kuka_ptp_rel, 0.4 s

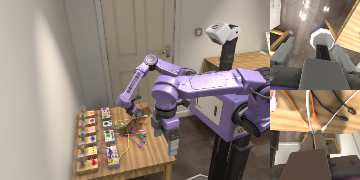R joints 121 51 39 100 -25 -118 54, 399 -347 77, -53 -20 -82, 34 -94 0, 10. L joints 158 16 20 73 14 -109 48, 530 249 382, 0 0 -100, 0 -100 0, 94. Torso joints 759. Base. Camera 798 718 882, -30 -83 -47, -93 36 -6

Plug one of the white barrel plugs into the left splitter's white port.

R: PTP_REL {A1 2.40, A2 4.69, A3 7.44, A4 6.46, A5 -16.29, A6 18.90, A7 5.01}
R: GRIP(0.3)
L: PTP_REL {A1 0.10, A2 0.09, A3 -0.03, A4 0.29, A5 -0.17, A6 0.25, A7 -0.08}
SET_torso({t1 0.9})
